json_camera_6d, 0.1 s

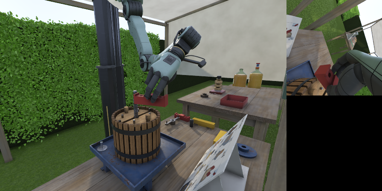R 41 1 529, -41 80 44, -47 23 -85, 29, tips 20 31 148, 31 78 150, 8 79 150, -13 51 68. Base. Camera 519, -3 -97 -26
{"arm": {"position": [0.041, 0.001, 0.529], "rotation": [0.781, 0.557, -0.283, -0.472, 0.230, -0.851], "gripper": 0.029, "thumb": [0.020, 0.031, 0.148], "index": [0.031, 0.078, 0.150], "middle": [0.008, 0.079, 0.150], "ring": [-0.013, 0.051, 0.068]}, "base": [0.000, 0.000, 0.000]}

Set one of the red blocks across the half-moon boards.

{"arm": {"position": [-0.009, 0.012, 0.529], "rotation": [0.717, 0.591, -0.370, -0.583, 0.216, -0.783], "gripper": 0.014, "thumb": [0.022, 0.050, 0.143], "index": [0.030, 0.069, 0.148], "middle": [0.007, 0.069, 0.147], "ring": [-0.013, 0.050, 0.068]}, "base": [0.000, 0.000, 0.000]}
